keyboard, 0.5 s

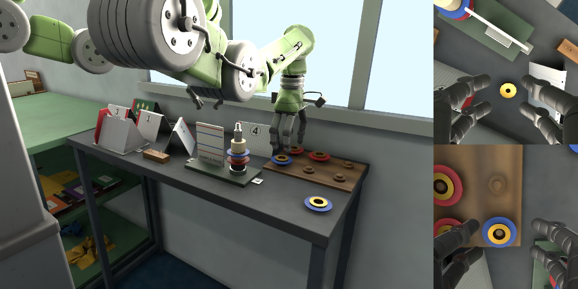R 187 305 741, 0 100 -1, -60 -1 -80, 59, tips 19 -37 147, 18 37 147, -18 37 147, -18 -37 147. L -31 219 847, 0 100 -1, -99 1 11, 34, tips 19 25 147, 18 -25 146, -18 -25 147, -18 25 147. Base. Camera 384, -1 38 92, 100 3 0

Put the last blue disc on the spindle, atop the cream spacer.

R> a7 f19 w17 L> a57 f18 w95 e16 x1
